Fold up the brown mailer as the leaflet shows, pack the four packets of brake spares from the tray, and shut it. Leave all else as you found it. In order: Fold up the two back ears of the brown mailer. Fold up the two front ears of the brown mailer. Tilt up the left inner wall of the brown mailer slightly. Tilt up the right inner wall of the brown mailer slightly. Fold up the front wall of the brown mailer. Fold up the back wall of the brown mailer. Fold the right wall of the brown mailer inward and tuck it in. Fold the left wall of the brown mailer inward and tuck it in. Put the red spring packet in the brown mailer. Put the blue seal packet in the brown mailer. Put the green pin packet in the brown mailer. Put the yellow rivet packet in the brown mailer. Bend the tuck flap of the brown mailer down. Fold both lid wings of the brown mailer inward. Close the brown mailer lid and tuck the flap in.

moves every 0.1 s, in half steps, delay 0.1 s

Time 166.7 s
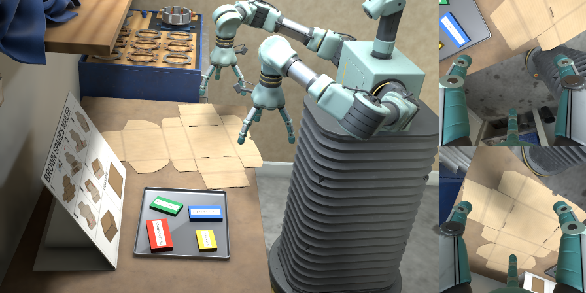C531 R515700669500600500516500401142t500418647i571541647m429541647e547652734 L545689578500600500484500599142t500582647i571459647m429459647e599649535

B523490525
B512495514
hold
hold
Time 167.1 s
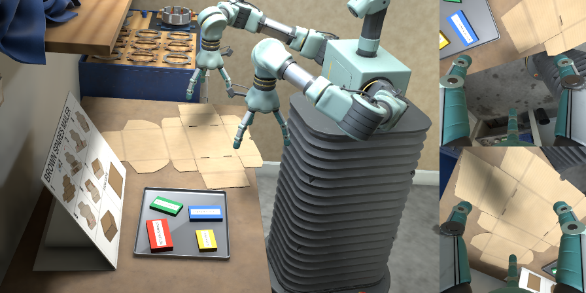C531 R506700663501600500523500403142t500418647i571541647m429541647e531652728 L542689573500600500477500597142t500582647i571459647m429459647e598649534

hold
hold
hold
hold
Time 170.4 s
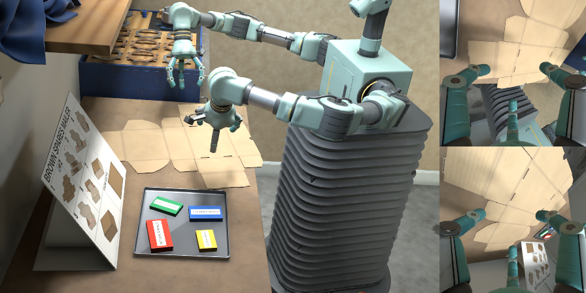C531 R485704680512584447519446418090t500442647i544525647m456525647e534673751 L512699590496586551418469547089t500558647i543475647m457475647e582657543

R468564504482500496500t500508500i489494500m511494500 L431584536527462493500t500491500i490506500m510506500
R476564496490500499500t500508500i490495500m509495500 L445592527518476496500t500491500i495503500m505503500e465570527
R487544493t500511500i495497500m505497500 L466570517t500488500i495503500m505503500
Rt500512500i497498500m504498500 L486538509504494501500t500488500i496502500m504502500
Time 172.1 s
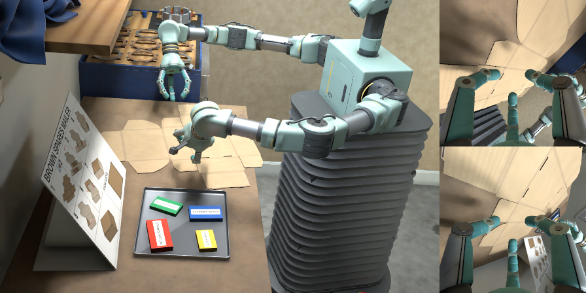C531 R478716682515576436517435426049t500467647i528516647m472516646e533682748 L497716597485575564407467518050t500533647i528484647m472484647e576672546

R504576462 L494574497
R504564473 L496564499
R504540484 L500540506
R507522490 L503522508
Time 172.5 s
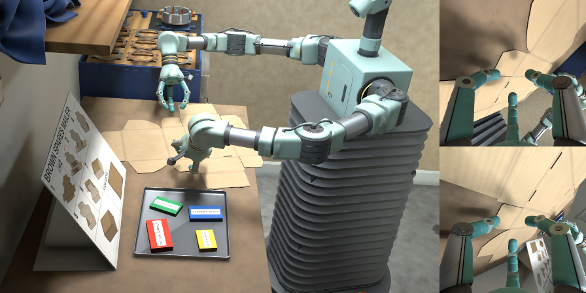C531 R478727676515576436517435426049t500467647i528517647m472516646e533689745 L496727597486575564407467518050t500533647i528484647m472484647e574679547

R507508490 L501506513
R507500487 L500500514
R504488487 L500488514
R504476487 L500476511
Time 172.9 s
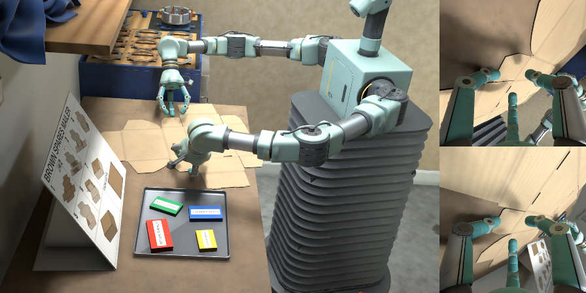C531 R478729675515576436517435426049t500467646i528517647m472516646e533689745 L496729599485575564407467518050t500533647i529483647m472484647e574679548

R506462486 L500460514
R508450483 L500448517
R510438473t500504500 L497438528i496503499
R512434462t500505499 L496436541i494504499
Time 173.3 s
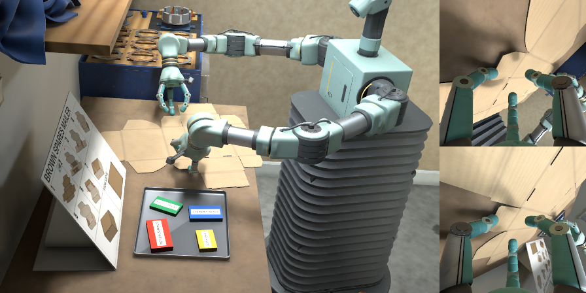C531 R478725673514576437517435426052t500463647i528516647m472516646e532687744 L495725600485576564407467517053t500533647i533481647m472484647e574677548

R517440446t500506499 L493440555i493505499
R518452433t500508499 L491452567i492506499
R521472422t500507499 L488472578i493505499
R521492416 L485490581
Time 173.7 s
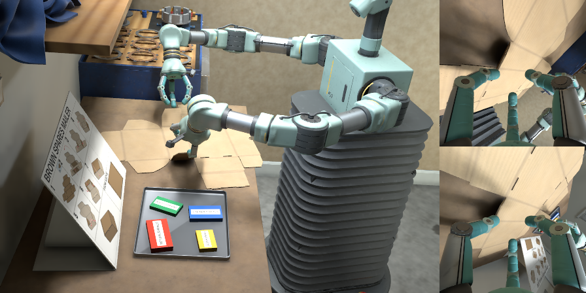C531 R480715667514576437517435426049t500468646i528517647m472516646e531682741 L494715606485576563407467518049t500533647i528484646m472484647e571671551

R522512418 L486508579
R521528422t500495502 L486524576i502498501
R518542431t500492503 L489540568i504497502
R517552440t500489503 L489550559i507496502
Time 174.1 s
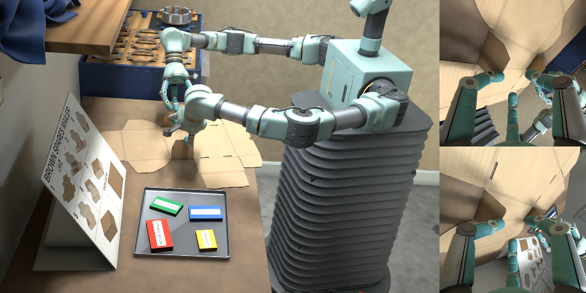C531 R483715655514576436517435426043t500477644i528517647m472516646e529683735 L491715619486576564407467518044t500533647i522488644m472484647e567672558

R512560456t500487504 L493556544i508495503
R510550470t500490502 L496548533i506496501
R506512491 L503512508i505497501
R501468513 L507468487
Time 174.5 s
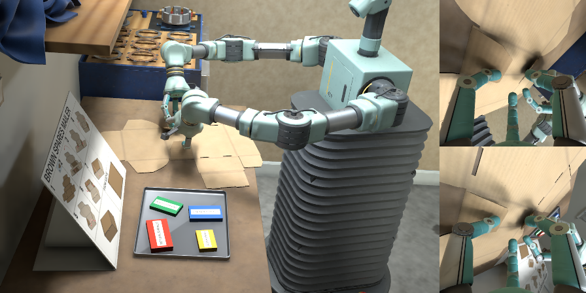C531 R484724646515576436517435426050t500466647i528517647m472516646e529689730 L489723627486575564407467518049t500533647i528484647m472484647e563677562

R497430537t500498500 L511430463
R495412557t500499500 L518412445
R505412578t500502500 L536412432
R522422592t500504499 L559422426i498501500
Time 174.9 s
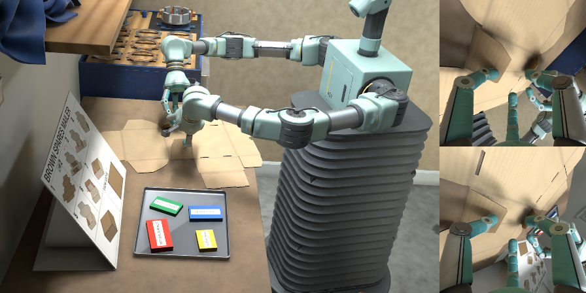C531 R483715652514576436517435426052t500462648i528517647m472516646e529683735 L490715622485575564407467518052t500533647i531482647m472484647e567671558

R559448597t500504499 L594448433
R594478598t500503499 L626476447e590488398
R619500595 L648500461e605500393
R629512594 L658512468
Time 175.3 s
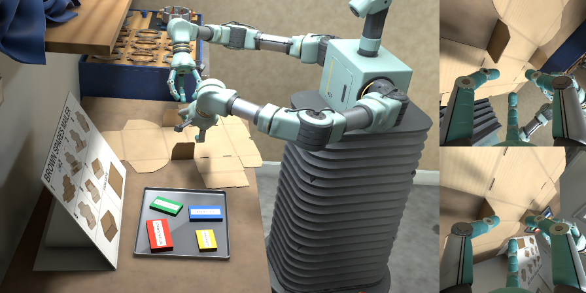C531 R490707665514576436517435426050t500466647i528517647m472516646e533681748 L502707612485575564407467517050t500533647i529483647m472484647e576668546

R632518591 L658520471
R632526588 L657528472
R631544581 L651544478
R622554570 L641554485
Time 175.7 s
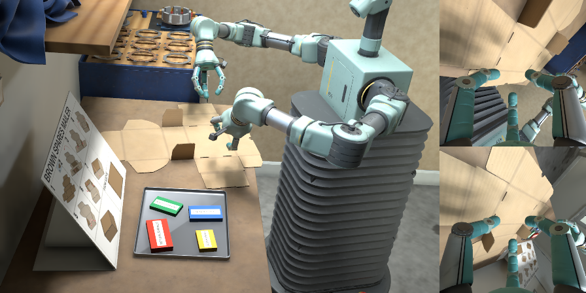C531 R510710680514576436517435426049t500467646i528517647m472516646e546686770 L527710607485575564407467517050t500533647i529483647m472484647e595669531

R588546548 L602546491
L557526497
R517508508
hold
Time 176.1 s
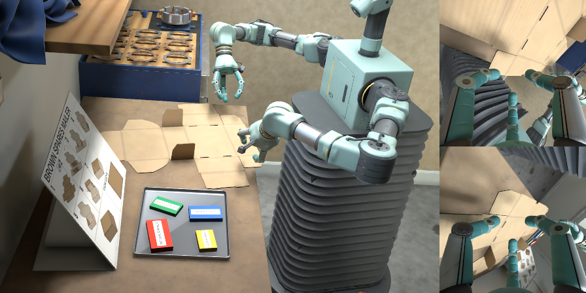C531 R526718690514576436517435426049t500467646i528517647m472516646e558689783 L546717606485575564407467517050t500533647i529483647m472484647e609673524

hold
hold
R504522493 L500524508
R504548487 L496548518
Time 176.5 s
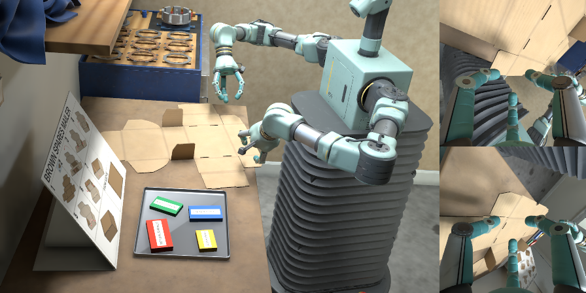C531 R526718690515576436517435426049t500467646i528517647m472516646e558689783 L545718606485575564407467518050t500533647i529483647m472484647e609673524

R504564484 L494566520
R501558487 L496558516
R504540490 L499540510
R506522491 L500522508e486504506
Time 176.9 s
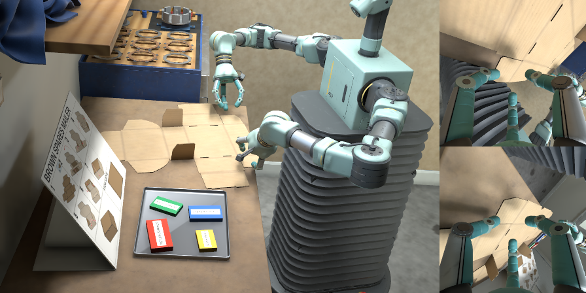C531 R526726688515576436517435426049t500467646i528517647m472516646e558692782 L544726608486575564407467518050t500533647i529483647m472484647e606677525

R506508489499502501500 L501508513
R506500486 L500500514
R504488487 L500490514
R503476489 L499476510
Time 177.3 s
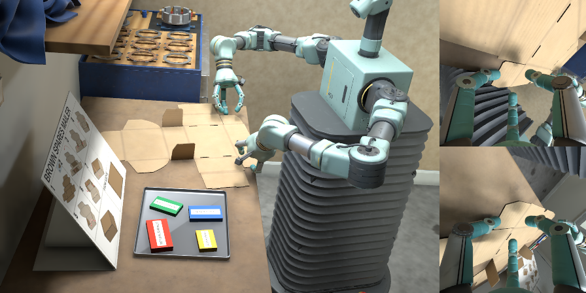C531 R527729686514575436516434426049t500468646i528517647m472516646e558694781 L544729610485576564407467518050t500533647i529483647m472484647e605677525

R504462487t500500501 L499462513500502500500i499501500
R506450483 L497448517i497502499
R508440474t500503500 L497440528i495503498
R511436460t500505499 L495436540i493504498
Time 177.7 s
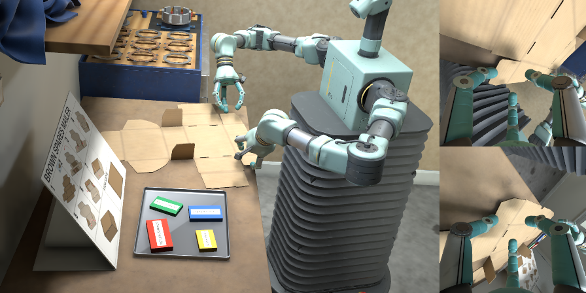C531 R527725685514576436516435426052t500463648i528517647m472516646e557693781 L543725611486576564407468518054t500533647i534480648m472484647e604675526

R514440446t500507499 L492442554i491506498
R517450432t500509498 L489452565i489507498
R518472422t500509498 L486474576503500500500i490506499
R519494418 L486492579
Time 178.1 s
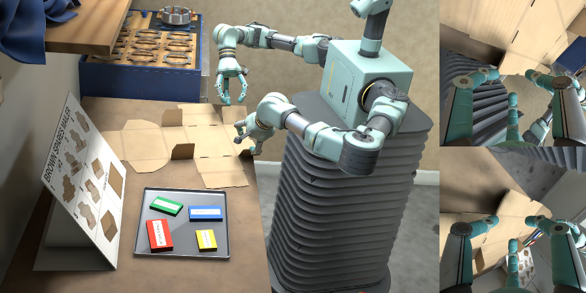C531 R528715679513576437517435426049t500467646i528517647m472516646e551690776 L542715618486576563407468519049t500533647i528485645m472484647e598671529

R519512418t500499501 L486508579i499500501
R518526422t500495502 L486524576i503498502
R518540431t500492503 L488538569i505497503
R515552439t500489504 L490550561i507495503
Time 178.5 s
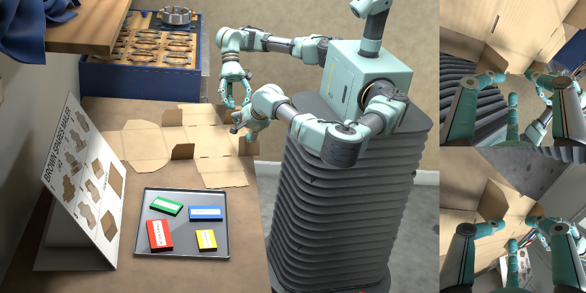C531 R531715666514576436517435426042t500477643i528517647m472516646e545692767 L539715630486576564407467518043t500533647i520489644m472484647e588670535

R512558456t500486505 L493554547i507495502
R508550469t500491502 L497548531i506496501
R506516491t500494501 L503512508i506497501e492502509
R501476510 L506466486i505497501
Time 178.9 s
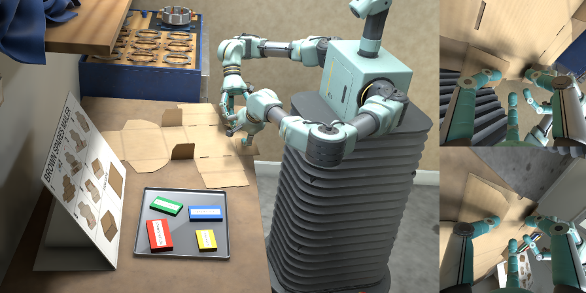C531 R533724658514575436516434426050t500466648i528517647m472516646e542697761 L537724638486576564407468518049t500533647i527484647m472484647e582674540

R496438530t500498500 L510428462
R493420544t500499500 L512410439
R482418555506500500500t500501500 L504412417497500500500
R471422558513498501500t500504499 L488424398493500499500i498501499
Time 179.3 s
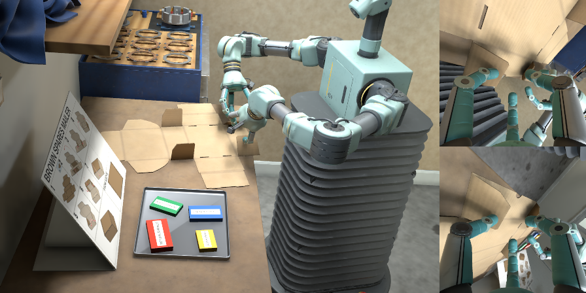C531 R532718661514575436516434426052t500462648i528517647m472516646e542694763 L538717634486576564407467518052t500533647i531482647m472484647e585670538

R446446537528498505500 L461452383486500497500i497502499
R428474510545500508500t500503499 L436480375480500494500
R414502482558500512500 L421504369475502495500
R412520467565500514500 L423520368473500493500
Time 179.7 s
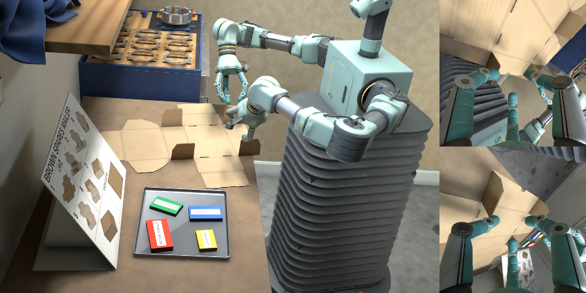C531 R525709668513583445518444419050t500466647i528517647m472516646e540683762 L534707617486579559407470520050t500533647i529483647m472484647e593665533

R425540457564500515500 L443536373470500493500
R443558449561500515500 L467552380469500495500
R461576445557500514500 L492566388466500495500
R474582446550500512500 L508570401469500495500e510498493
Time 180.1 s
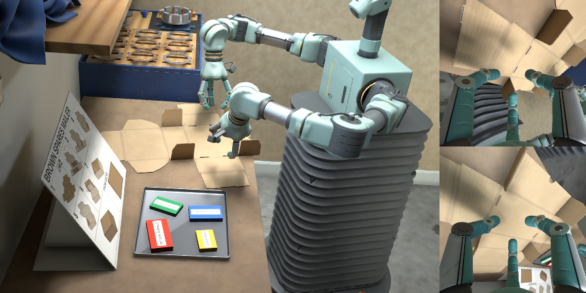C531 R512715663506597477521476405049t500466647i528517647m472516646e531671742 L523713595490588547406477524050t500533647i529483647m472484647e592663534

R486562460535500510500 L512552431476500496500
R493536479 L510528465
L504508490
hold
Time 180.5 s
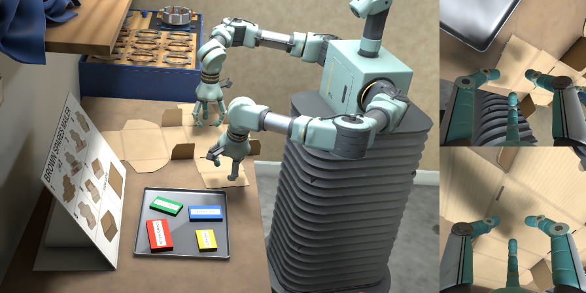C531 R508726656501600500522500403049t500466647i528517647m472516646e528669724 L525723581493594534405483527050t500533647i529483647m472484647e593662533

R503498503
hold
hold
R501514501
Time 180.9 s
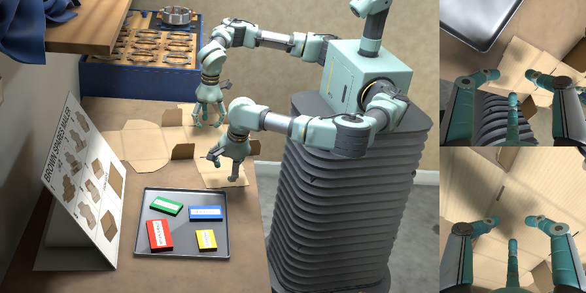C531 R508726656500600500522500402049t500466647i528517647m472516646e527669724 L525723581493594533405483527050t500533647i529483647m472484647e593662533

R500530500 L500500506501498501500
R500540503 L501506507
R500538503 L501514507
R501528501 L501520504
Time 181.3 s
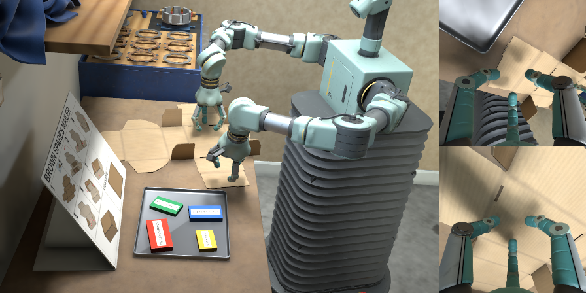C531 R508731656500600500522500402049t500466647i528517647m472516646e527672724 L524724582492594534405483526050t500533647i529483647m472484647e593663533

R501522501 L501524504
L501528504
L500534506
Rt500501500 L499530507
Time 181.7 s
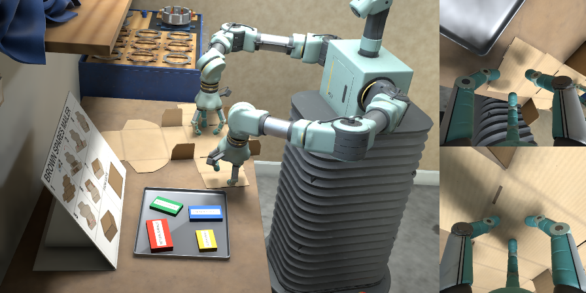C531 R508733656500600500522500402049t500466646i528516646m472516646e527673724 L525727582492594534405482526050t500533647i529483647m472484647e593665533

Rm499501500 L497520509
Ri501501501m499501501 L499508513
L500500514
L500490514
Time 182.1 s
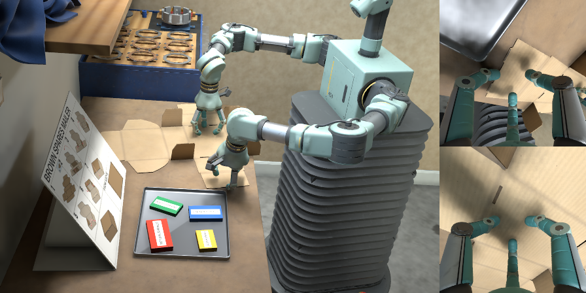C531 R508733656500600500522500402049t500466646i528516646m472516646e527673723 L524731583492594534405483526050t500533647i528484646m472484647e592667533

L499478513
Rt500502500m498502501 L497462514
L496448518i497501500
Ri501502501 L496438527i495502500
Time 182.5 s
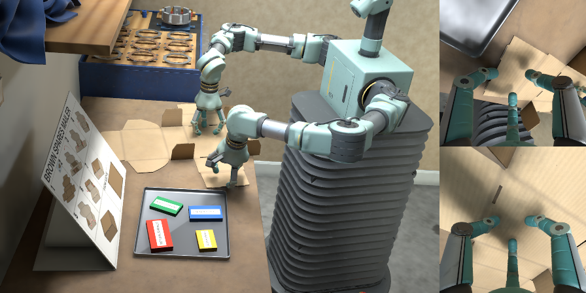C531 R508733656500600500522500402049t500466647i528516646m472516646e527673723 L524728585492594533405483526053t500533647i533481647m472484647e591665534

L495436534i493504499
L493442541i491505498
Rm497502501 L492450545i488507497
L493462544i486508497
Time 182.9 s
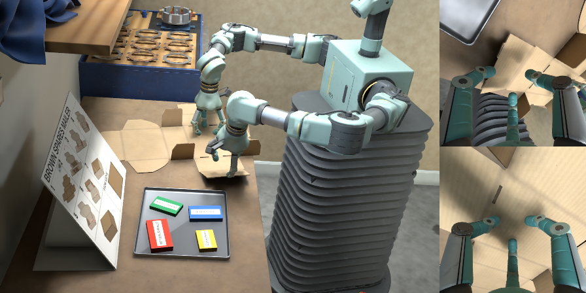C531 R508733656500600500522500402049t500466647i528516646m472516646e527673723 L523720588492594533405483526056t500533647i536479648m472484647e590661536

Rt500502500m497503501 L495472540i485509496
Ri501503501 L496484533i485509496
Li486508497
Rt500502500 L501502499
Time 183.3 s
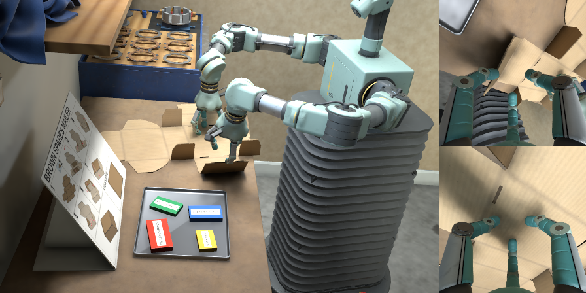C531 R508733656500600500522500402049t500467647i528516646m472516646e527673723 L522714593492594532405483526049t500533647i528484645m472484647e587657538

Ri501502502m496502502 L507504476
L511494460i499500501
R503508500 L511478458i506497502
R506510491i502502501 L507468470i508495502
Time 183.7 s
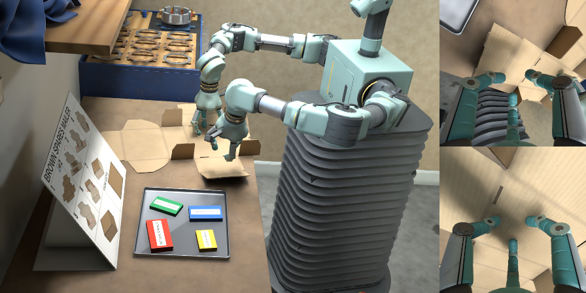C531 R508733656500600500522500402049t500468647i528517647m472517647e527673723 L522715591492594533405483526043t500533647i519489644m472484647e589658537

R511510480500502500500 L504468484i508496502
R518510465500504500500t500499500 L501472496
R525508452500506500500t500499500 L500476500
R529510445500506500500m496505501 L501480501
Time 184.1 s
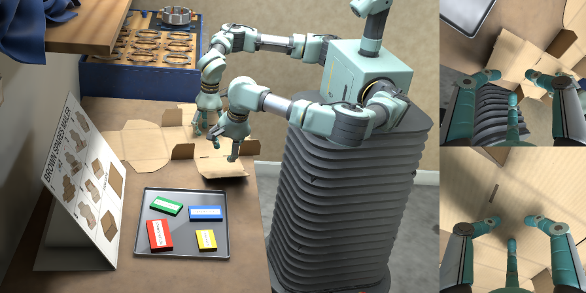C531 R508733654500600499521499402048t500468647i528515646m471514647e527674722 L523710588492594534405482526049t500533647i528484646m472484647e591656536

R529510442500506500500i502504501m497506501 L501484504499500499500
R528510449501506499500 L500496517490502499500
R522508457i503505502m498506501 L496510533482504496500
R518508473m499505501 L495520545475506495500
